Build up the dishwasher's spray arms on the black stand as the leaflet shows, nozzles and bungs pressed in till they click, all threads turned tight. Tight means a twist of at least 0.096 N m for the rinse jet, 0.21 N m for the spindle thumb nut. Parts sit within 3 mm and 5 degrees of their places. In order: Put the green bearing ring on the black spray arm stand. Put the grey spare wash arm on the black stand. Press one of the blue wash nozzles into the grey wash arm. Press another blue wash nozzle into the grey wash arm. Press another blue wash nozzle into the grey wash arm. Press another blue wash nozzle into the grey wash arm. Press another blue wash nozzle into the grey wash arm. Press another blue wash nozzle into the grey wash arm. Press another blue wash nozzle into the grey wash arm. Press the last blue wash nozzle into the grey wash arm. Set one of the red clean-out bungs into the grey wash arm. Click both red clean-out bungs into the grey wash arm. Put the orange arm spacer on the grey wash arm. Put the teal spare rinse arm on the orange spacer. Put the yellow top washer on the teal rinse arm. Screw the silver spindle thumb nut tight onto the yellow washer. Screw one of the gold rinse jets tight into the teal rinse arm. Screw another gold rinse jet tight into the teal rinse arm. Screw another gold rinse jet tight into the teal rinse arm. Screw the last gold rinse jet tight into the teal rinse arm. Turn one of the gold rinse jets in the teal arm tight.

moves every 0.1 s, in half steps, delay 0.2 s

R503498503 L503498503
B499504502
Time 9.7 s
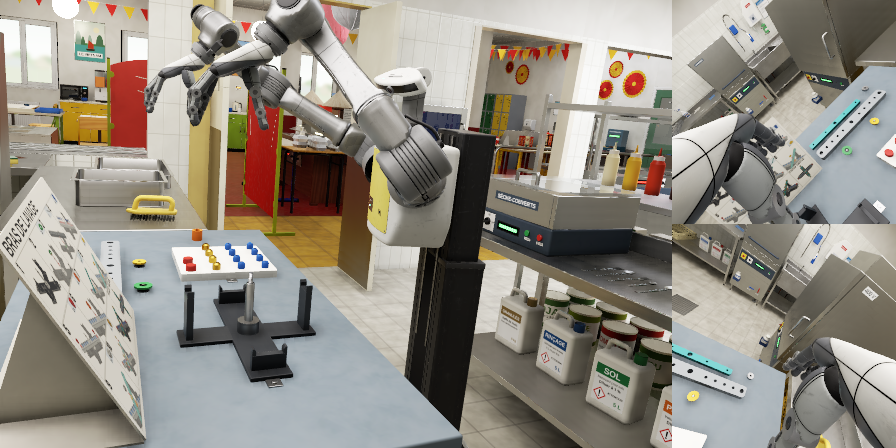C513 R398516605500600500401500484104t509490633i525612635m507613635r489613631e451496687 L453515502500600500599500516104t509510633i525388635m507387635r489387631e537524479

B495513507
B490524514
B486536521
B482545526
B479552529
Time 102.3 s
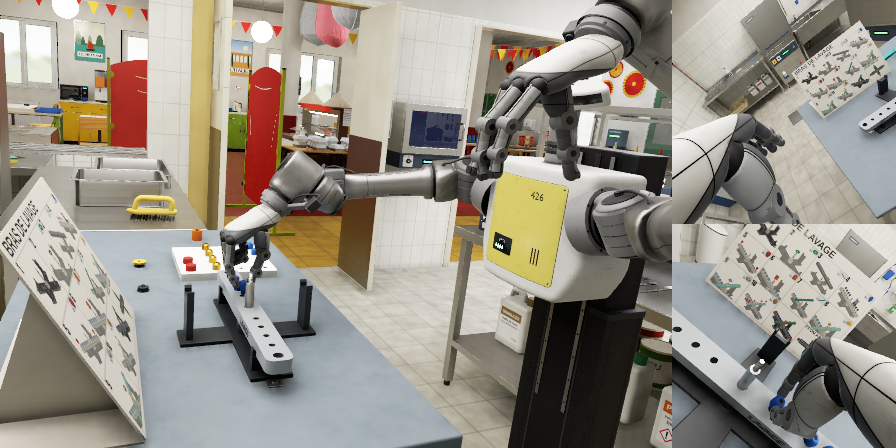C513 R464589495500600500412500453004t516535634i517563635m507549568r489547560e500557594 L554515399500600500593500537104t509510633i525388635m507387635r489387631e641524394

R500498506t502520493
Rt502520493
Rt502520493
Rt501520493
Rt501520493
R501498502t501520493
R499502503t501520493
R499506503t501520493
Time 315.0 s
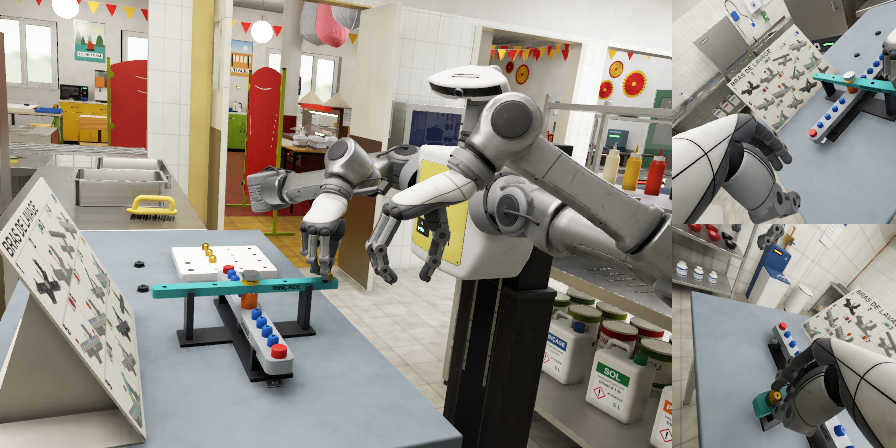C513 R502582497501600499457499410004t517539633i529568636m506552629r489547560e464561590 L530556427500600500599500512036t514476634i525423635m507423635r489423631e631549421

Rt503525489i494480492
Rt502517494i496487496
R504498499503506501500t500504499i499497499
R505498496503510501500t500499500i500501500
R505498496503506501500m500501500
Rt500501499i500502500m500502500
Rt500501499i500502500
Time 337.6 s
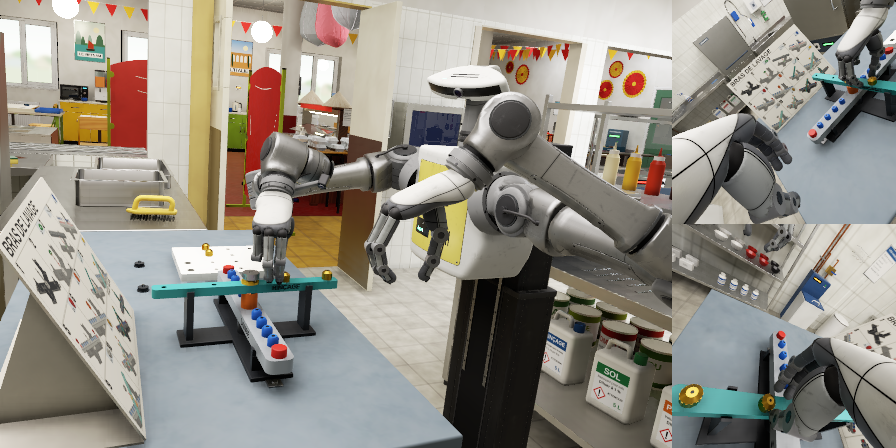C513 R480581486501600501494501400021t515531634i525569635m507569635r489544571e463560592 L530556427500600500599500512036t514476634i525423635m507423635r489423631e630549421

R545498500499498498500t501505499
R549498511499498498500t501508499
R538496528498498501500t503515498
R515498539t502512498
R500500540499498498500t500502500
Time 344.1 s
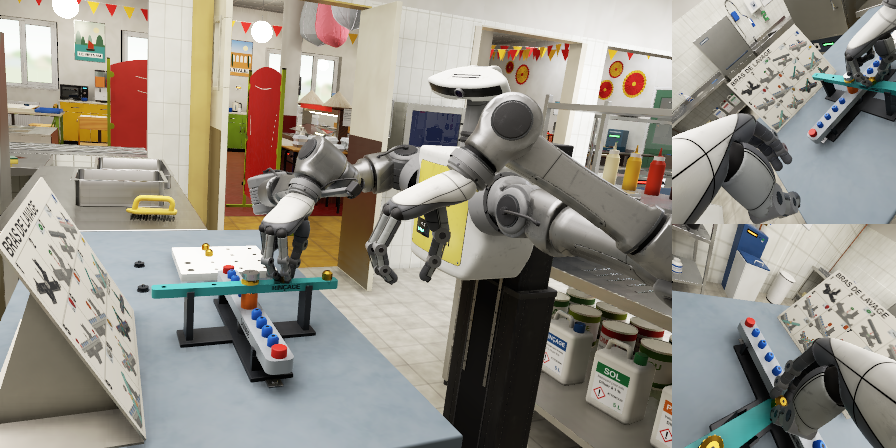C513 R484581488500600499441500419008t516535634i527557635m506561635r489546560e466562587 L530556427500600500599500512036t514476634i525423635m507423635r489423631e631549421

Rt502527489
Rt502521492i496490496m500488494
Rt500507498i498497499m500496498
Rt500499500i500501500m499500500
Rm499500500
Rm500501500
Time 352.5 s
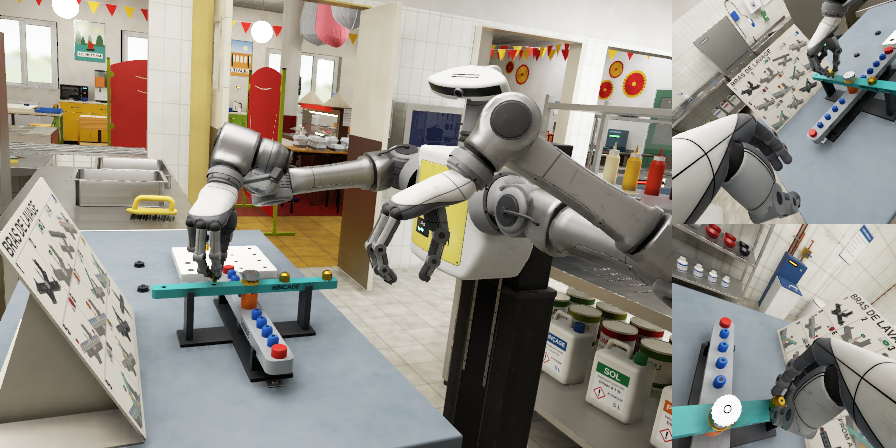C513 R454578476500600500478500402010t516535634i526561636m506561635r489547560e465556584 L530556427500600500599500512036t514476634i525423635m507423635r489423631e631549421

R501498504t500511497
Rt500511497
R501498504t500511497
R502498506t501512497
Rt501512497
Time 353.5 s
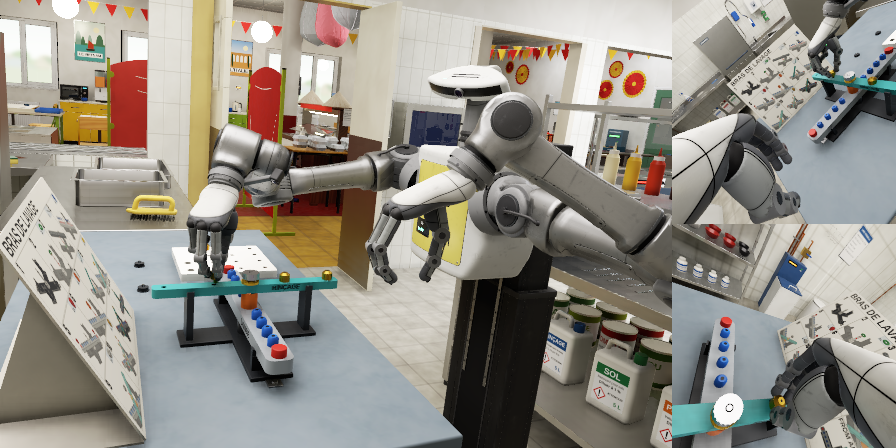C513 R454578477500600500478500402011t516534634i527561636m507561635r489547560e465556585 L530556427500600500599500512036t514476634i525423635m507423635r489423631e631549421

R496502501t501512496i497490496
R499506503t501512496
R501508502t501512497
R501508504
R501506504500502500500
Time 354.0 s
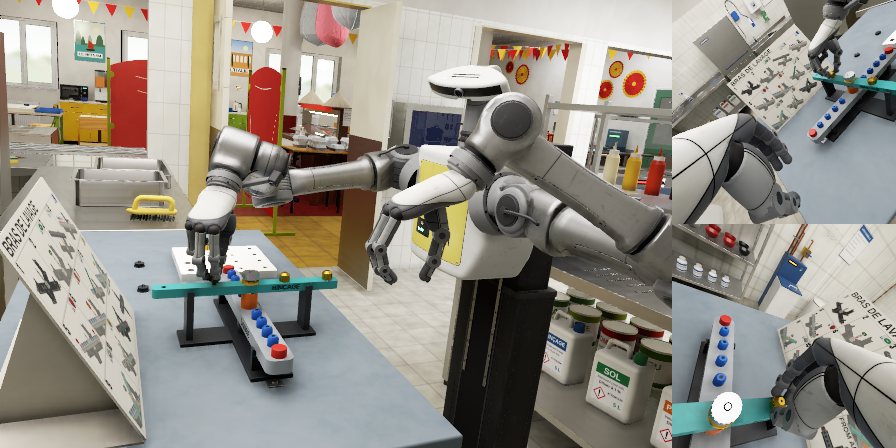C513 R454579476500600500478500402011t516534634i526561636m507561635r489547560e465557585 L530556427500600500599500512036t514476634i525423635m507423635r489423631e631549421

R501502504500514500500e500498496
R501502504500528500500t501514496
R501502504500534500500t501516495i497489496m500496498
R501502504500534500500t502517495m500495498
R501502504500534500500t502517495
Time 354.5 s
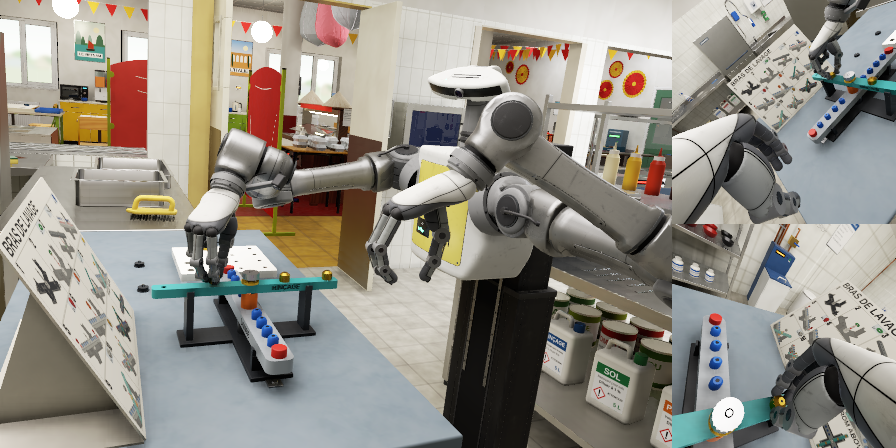C513 R454580476500600500464500407011t516534634i526561636m507561635r489547560e465557585 L530556427500600500599500512036t514476634i525423635m507423635r489423631e631549421

R501502504500534500500t502517495i498488495
R501502504500536500500t501517495
R501502504500534500500t501517495
R501502504501520502500t501517495
Rt502517495
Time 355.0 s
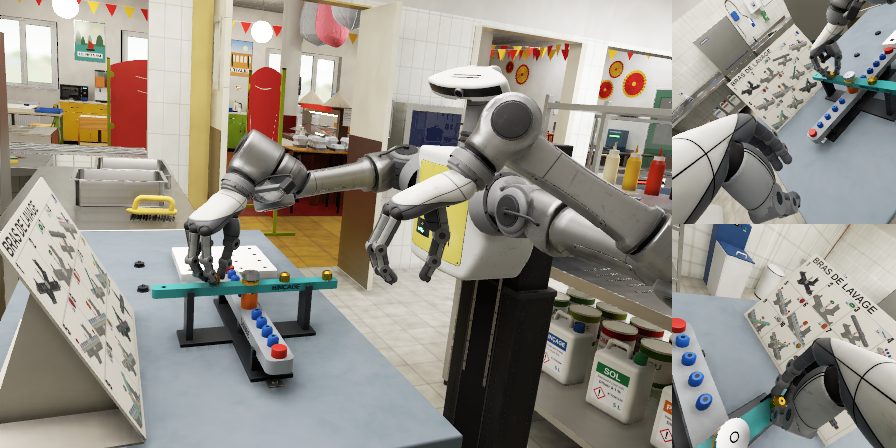C513 R453580477500600499436500423010t516534634i526560635m507561635r489547560e467559582 L530556427500600500599500512036t514476634i525423635m507423635r489423631e631549421

Rt502517495
Rt502517495
R501498502500500500500t502517495
Rt502517495
Rt502517495
R501498504t502517495m500496498
Rt502515495i497490496
R501500504t501506498i499496498m500498499
R501502504500502500500t500499500i501500500m499500500
Ri500501500m500501500
R503502501t500499500
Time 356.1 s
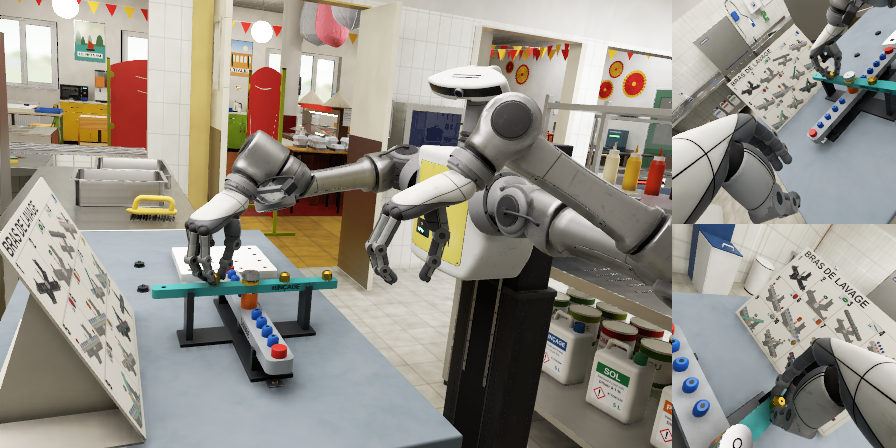C513 R453580476499600500432499426011t516534634i526561635m507561635r489547560e468559581 L530556427500600500599500512036t514476634i525423635m507423635r489423631e631549421

R519502493t500499500i499501500m500501500
R540498483t500498500i500502500m500502500
R543496490500498500500t499496500i500506500m500506500r500499502
R533496509t500498500i500507500m500504498r500498506
R502498529499498498500t500501500i499505500r500497507
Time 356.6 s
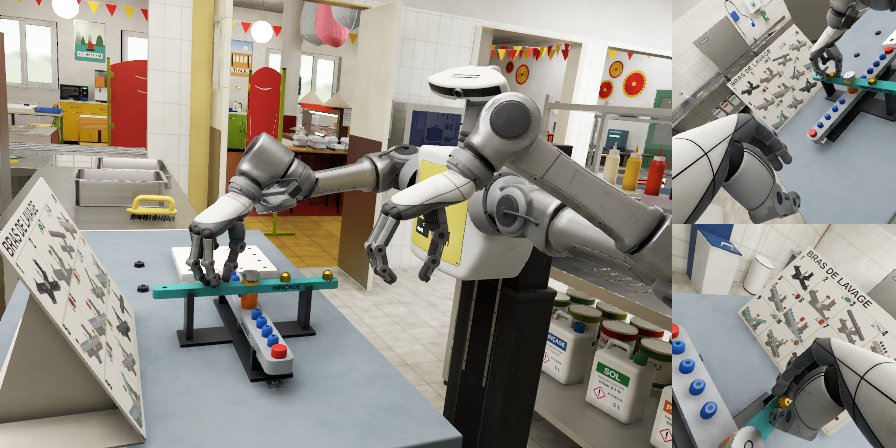C513 R457581475500600500432500427017t515532634i526563635m507567637r489547560e469559578 L529556427501600500599499512036t514476634i525423635m507423635r489423631e631549421

R474498540r500498507
R457498546502498499500m499498500r500499505
R450500549m498491498
R459500522500500500500m498488497
R470500488500498500500i497488498m500496499
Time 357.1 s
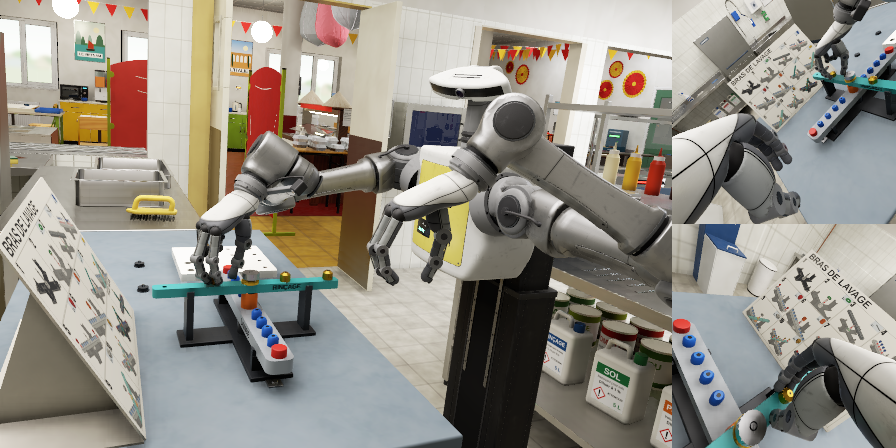C513 R457580479500600500434500425028t515532634i527573636m508579637r489543570e467561584 L530556426500600500599500512036t514476634i525423635m507423635r489423631e631549421

R481496467m500500501
R483498466501498502500i500499500
R498498471i500501500
R519496476498498501500
R532498477t500501500
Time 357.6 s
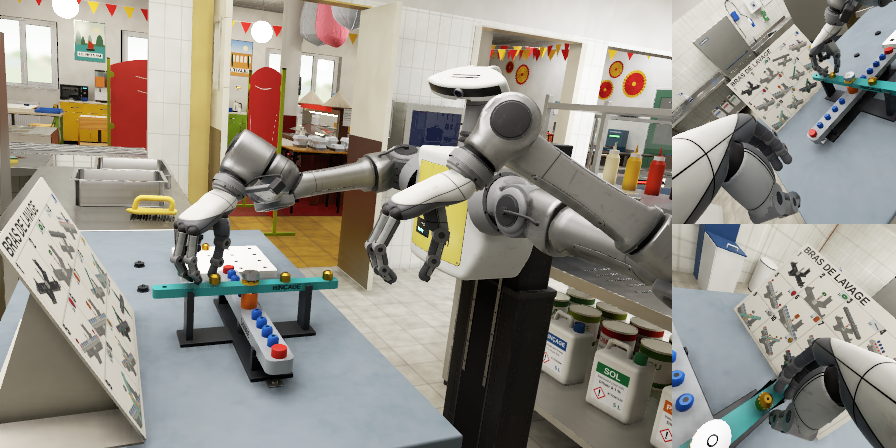C513 R448581477500600501435501424021t515531634i526568635m507569635r489543571e467558581 L530556427500600500599500512036t514476634i525423635m507423635r489423631e630550421

R543498473498496501500
R556498483t501508499e508502486
R553498506498498501500t503515498e496506508
R536500527t501507499
R520498535499498498500t500500499
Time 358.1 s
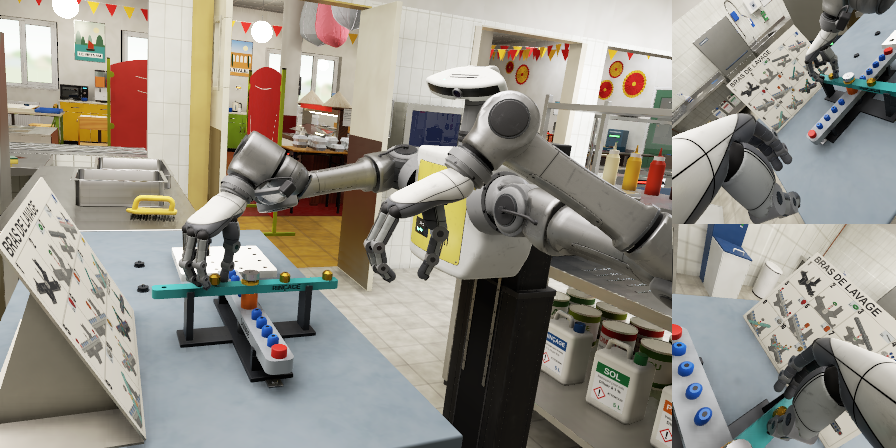C513 R456581472500600500437500422026t515527635i526569635m507570636r489543571e469558576 L530556427500600500599500512036t514476634i525423635m507423635r489423631e631550421

R494498536t500498500
R472498534502498499500
R455500540502498499500t499497501
R442502545m498493497
R455502521500500500500m498486496
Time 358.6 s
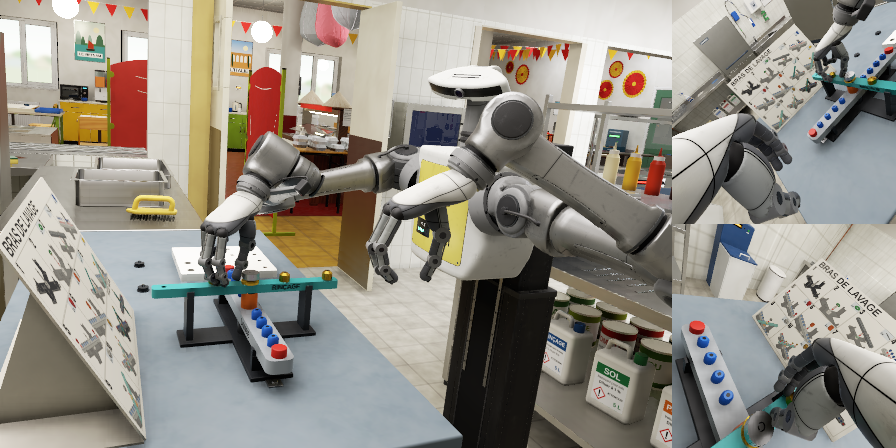C513 R460580477500600500440500420024t516533634i526569635m509576637r489543571e467560582 L530556427500600500599500512036t514476634i525423635m507423635r489423631e631549421

R466502489i497490499
R484496468500498500500i499495499m500500501
R488496464i500499500m500502501
R502498471501498502500i500501500
R521498477m500501500
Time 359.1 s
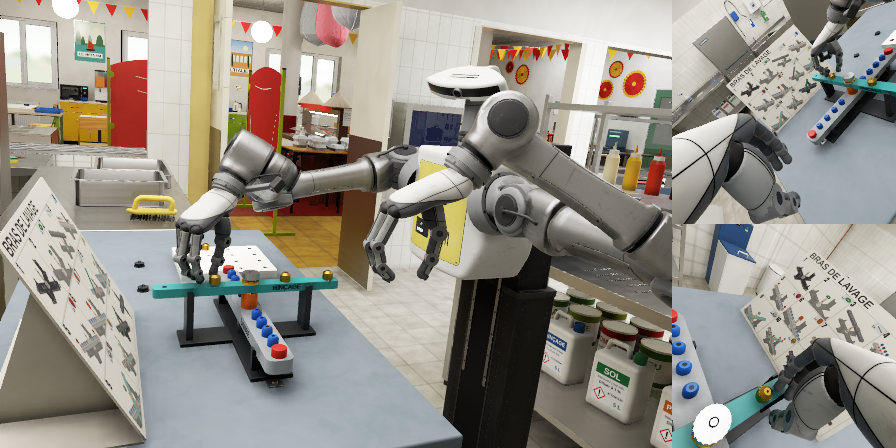C513 R449581479501600500441500419021t515531634i526569635m507567635r489543571e466559584 L529556428500600500599500512036t514476634i525423635m507423635r489423631e630549421

R532498482498498501500t500501500
R545498477497496499500
R555498488t502508499
R552498508498498501500t503514498
R534500528t501506499
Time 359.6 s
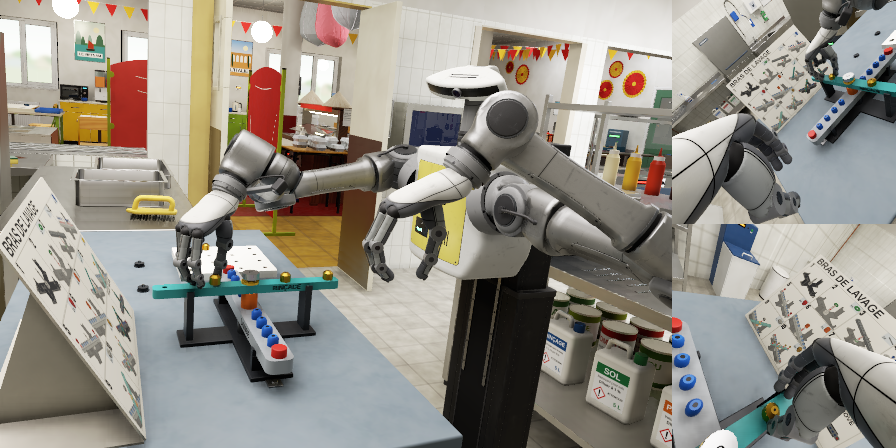C513 R452581473500600500443501418033t513521636i526570635m507569635r489543571e469558578 L529556428501600500599499512036t514476634i525423635m507423635r489423631e630550421

R518498536500498500500t500501500
R493498537t500498500e488498526
R470498533501498497500
R452500537502498499500
R441502542m498492498
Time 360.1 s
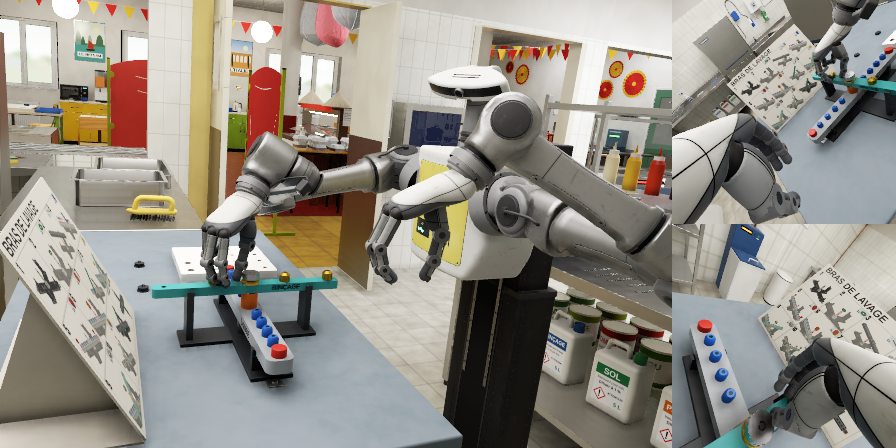C513 R461580477500600499445499416021t516534634i526570635m508572636r489543571e467560583 L530556427500600500599500512036t514476634i525423635m507423635r489423631e631549421

R455502517500500500500m498487496
R469502486500500500500i497490498m499494498
R487496464500498500500i499495499m499500500
R490496463501498502500i500499500m500502501
R504498471501498502500
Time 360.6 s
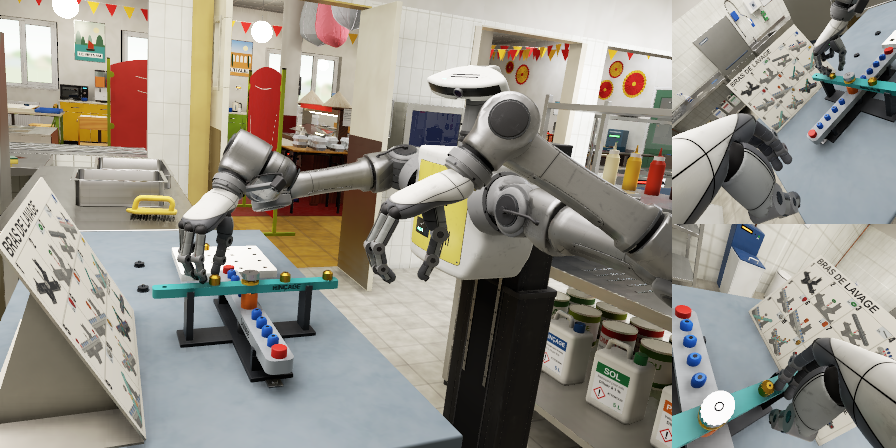C513 R449581481500600500447500415021t515531634i526570635m507568634r489543571e465559586 L529556428501600500599499512036t514476634i525423635m507423635r489423631e630549421

R523498481
R535498485498498501500
R548498480497496499500
R556498490t501507499
R552500513498498501500t502513499
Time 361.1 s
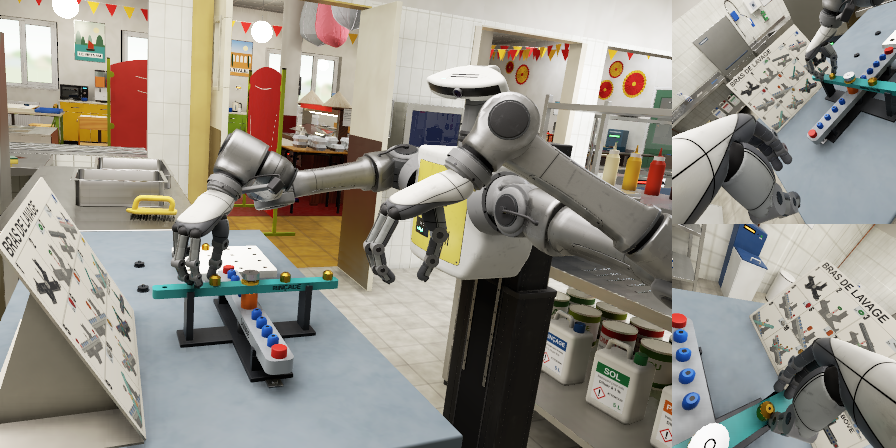C513 R450581474500600501448500414027t514526635i526569635m507569635r489543571e468557580 L529556428501600500599499512036t514476634i525423635m507423635r489423631e630549421

R532500533500498500500
R514498537t500501500
R490498536499498498500t500498500
R467498532500496500500
R448500532
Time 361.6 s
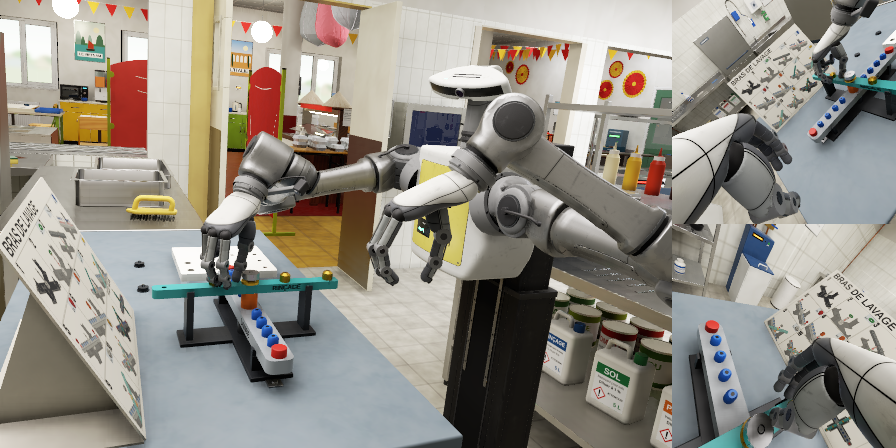C513 R461581475500600500451500413020t516533634i526569635m507570635r489543571e467560583 L530556426500600500599500512036t514476634i525423635m507423635r489423631e631549421

R437502537502500499500m498491498
R458500531m498488497
Ri496490498
R500498506i498493498m500501500
Ri500499500
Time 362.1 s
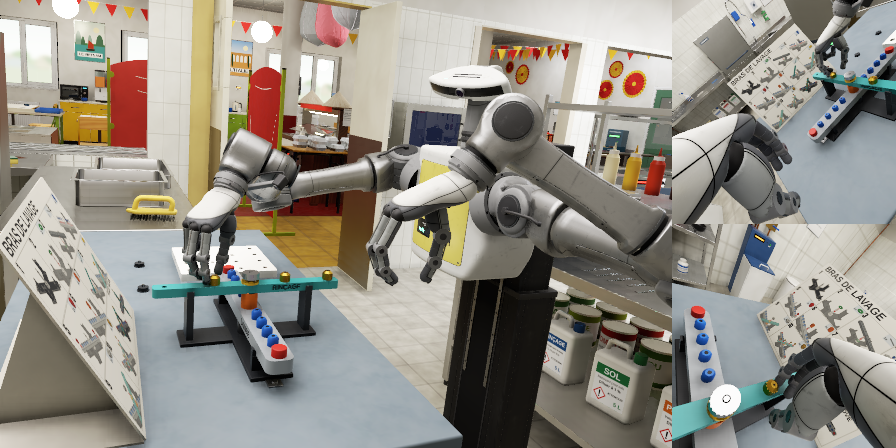C513 R450581483500600500453500412024t515531634i527574636m507569635r489543571e464561590 L530556427500600500599500512036t514476634i525423635m507423635r489423631e630549421

hold
hold
Ri500501500
R499498503
R501498502
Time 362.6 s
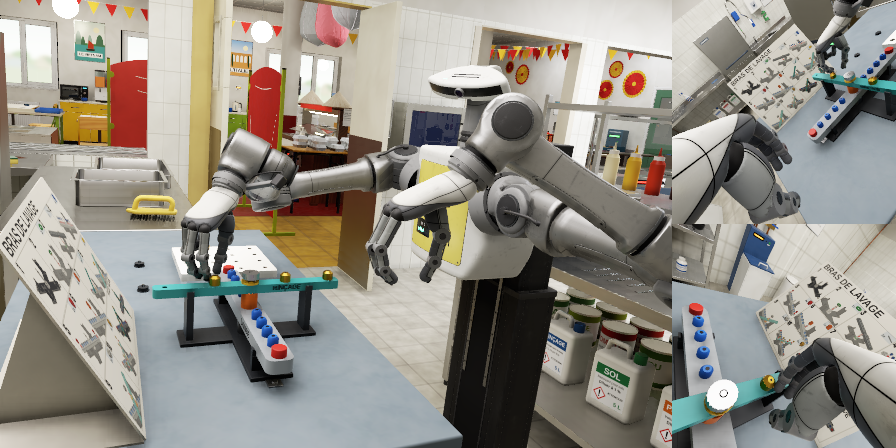C513 R450581483500600500453500412022t515531634i526569635m507570635r489543571e464560590 L530556427500600500599500512036t514476634i525423635m507423635r489423631e631549421

hold
hold
hold
R497498482
R494498462500498500500
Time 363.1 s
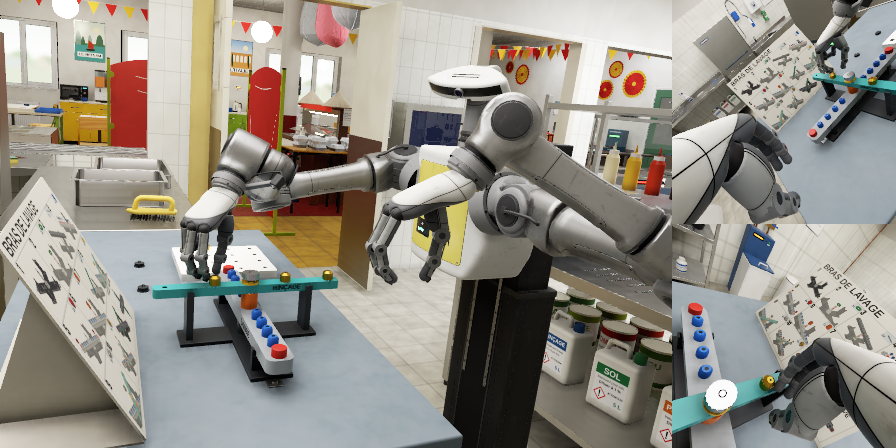C513 R450581483500600500453500412022t515531634i525570635m507570635r489543571e464560590 L530556427500600500599500512036t514476634i525423635m507423635r489423631e631549421

R491498459
R492498467498498501500
R507496478498498501500
R528496483499498503500
R539496485499498503500e507496485
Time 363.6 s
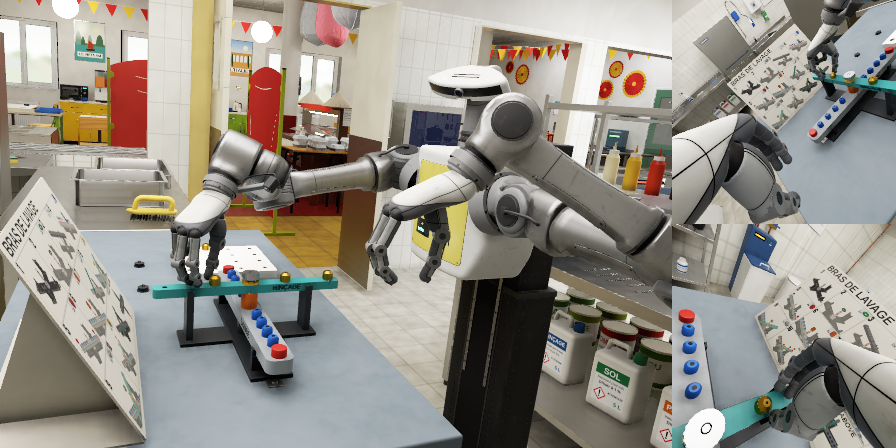C513 R448581475501600501454501411022t515531634i525570635m507570635r489543571e467558582 L530556427500600500599500512036t514476634i525423635m507423635r489423631e631549421

R551498483497496499500
R559498499499496498500t500502500
R568498517499496498500t501504499
R547496527t502509499
R512498532499500498500t500502499
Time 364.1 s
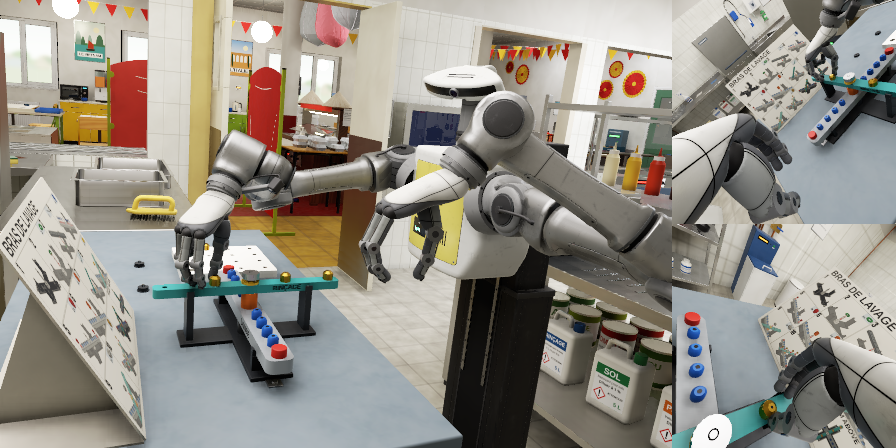C513 R453581474500600500457501410029t514525635i525570635m507570635r489543571e467557581 L528556428501600500599499512036t514476634i525423635m507423635r489423631e630550421

R482502530
R461502527499498498500t500499500
R449500528
R446500527502500499500m498491497
R463500503503500501500m499490497
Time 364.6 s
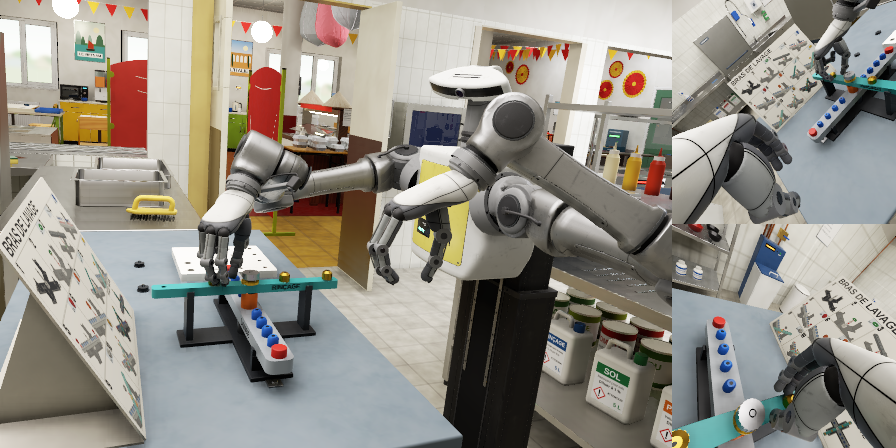C513 R458580479500600499460499408025t516532634i525570635m509578637r489543571e465560586 L530556427500600500599500512036t514476634i525423635m507423635r489423631e631549421

R484500474i497491498m500497499
R497496463501498502500m500501500
R498496467i500499500m500502501
R511496477498498501500i501500501
R525498488
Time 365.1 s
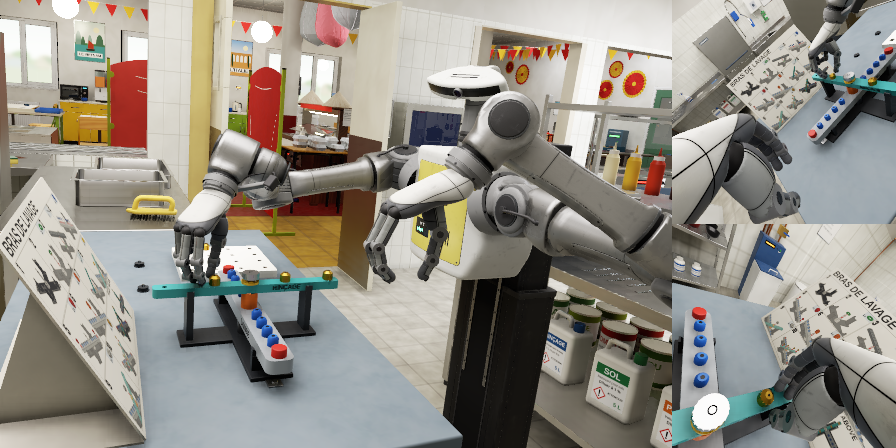C513 R449581477500600501461501408021t515532634i525569635m507568634r489543571e466558584 L529556427500600500599500512036t514476634i525423635m507423635r489423631e630549421

R535498491498496501500
R545498489
R556498502
R565498520499498498500t500502500
R537496531500500500500t502509499
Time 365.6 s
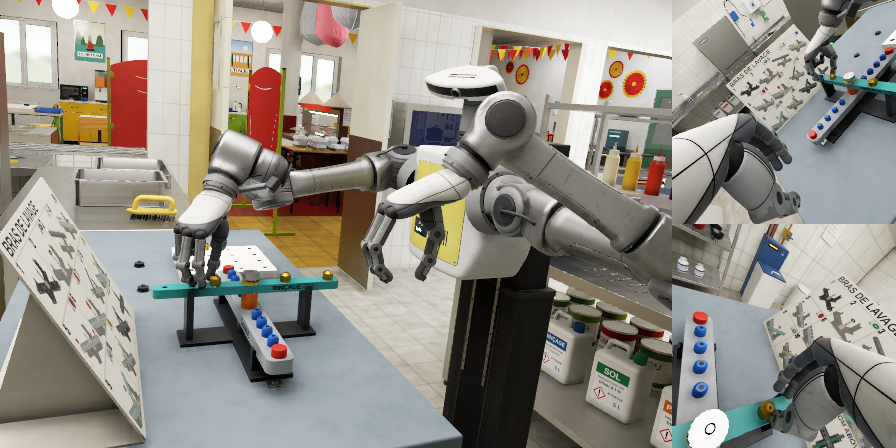C513 R450581474499600501463500407022t515531634i526569636m507570635r489543571e467557581 L528556428501600500599499512036t514476634i525423635m507423635r489423631e630550421

R508500533499498498500t500502500
R479502529
R462500523499498498500
R449500523
R446500522502500499500m498491498
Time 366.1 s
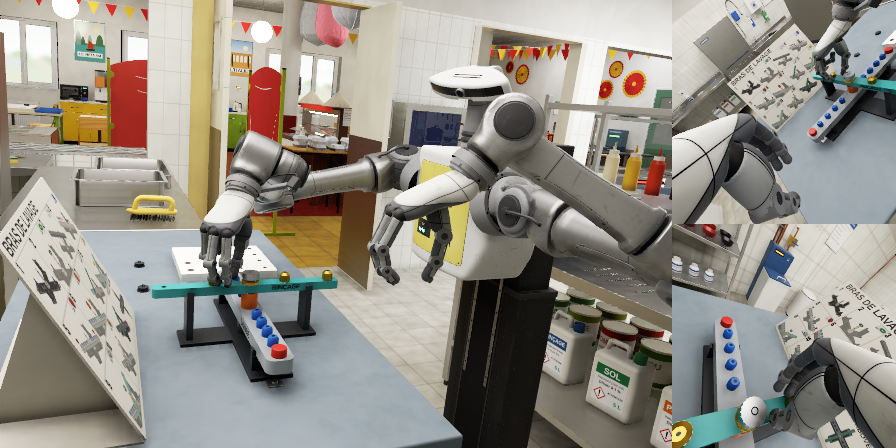C513 R459581478500600499466500406022t516532634i526569636m508572636r489543571e466561586 L530556427500600500599500512036t514476634i525423635m507423635r489423631e631549421

R464498501501500502500m499491498
R488498475501498502500i497491498m500498499
R501496463m500501500
R500498466500498500500i500500499
R511498479498498501500i500501500e507492480
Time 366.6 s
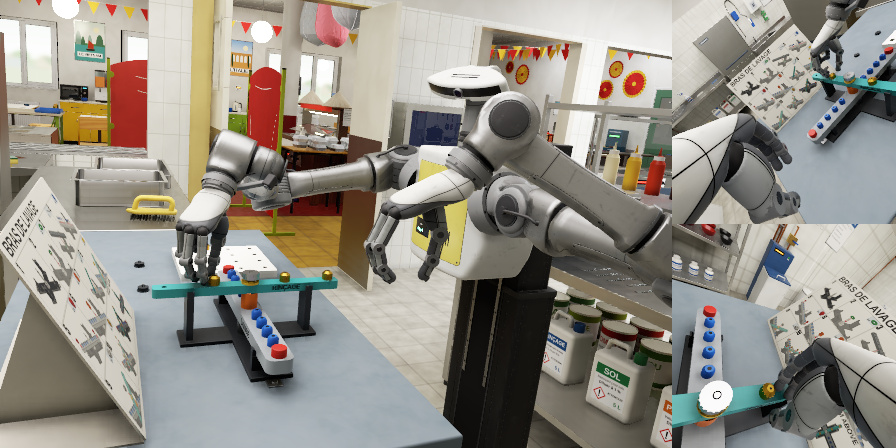C513 R449581478500600500468500405020t515532634i526569636m507568635r489543571e465559586 L529556427501600500599499512036t514476634i525423635m507423635r489423631e630549421

R526498490498498501500e504496488
R536498493498498501500
R548498491
R558498506499496498500t501503499
R562498524499496498500
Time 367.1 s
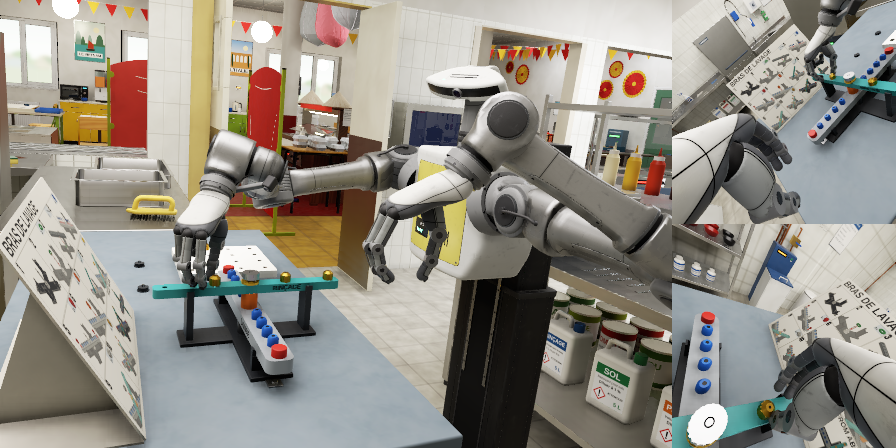C513 R450581473500600500469500405024t515530635i526570635m507569635r489543571e467556581 L529556427501600500599499512036t514476634i525423635m507423635r489423631e630549421

R532494535t502510498
R506500534500500500500t501503499
R478502527499498498500t500499500
R461500521
R446500522502498499500
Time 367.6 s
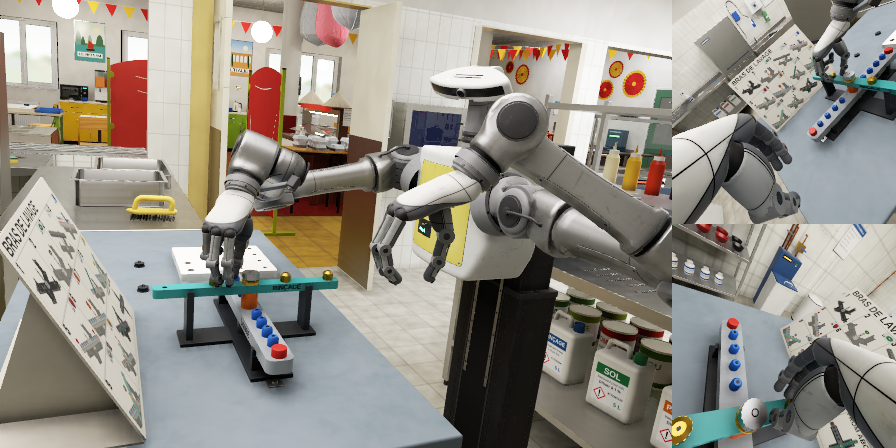C513 R460580478499600500472500404021t516533634i526570635m507570635r489543571e465560586 L531556427500600500599500512036t514476634i525423635m507423635r489423631e631550421

R445500519m498491497
R464500496m499491497
R488500473500500500500i497491498m500498499
R501496463i499496499
R503496469499498503500i500499500m500502501
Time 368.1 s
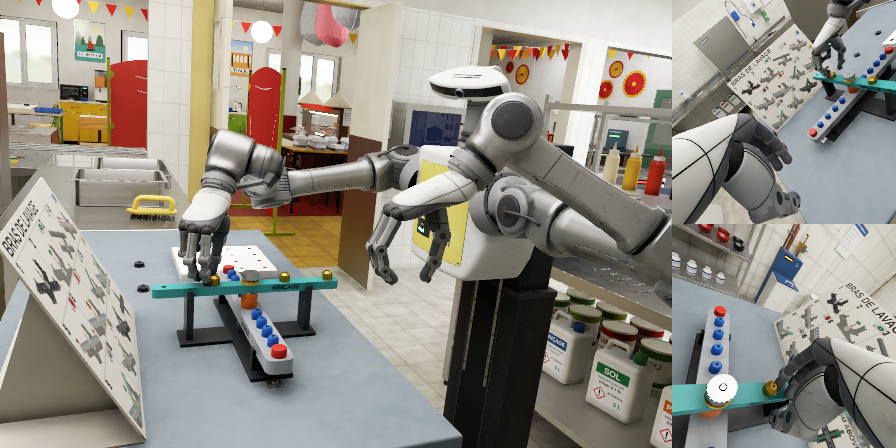C513 R449581480500600500474500403023t515531634i526572636m507569635r489543571e464558588 L530556427500600500599500512036t514476634i525423635m507423635r489423631e630549421

R514496480499496503500
R526498490i500501500
R537498495500498500500t500503500i500501500
R544498496t501504500
R536500510499498498500t501504500
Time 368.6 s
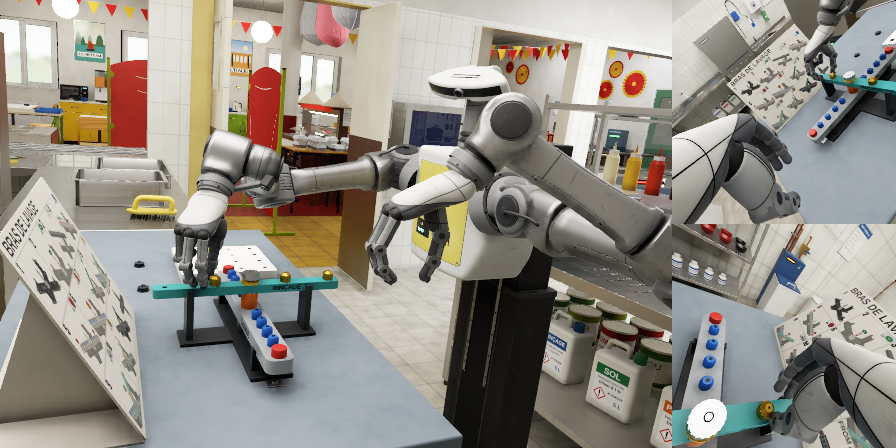C513 R450581473499600500476500403025t515528634i525569635m507570635r489543571e467556581 L529556427500600500599500512036t514476634i525423635m507423635r489423631e630549421

R525502527
R505498526t502509499
hold
Rt500500499
Rt500498500
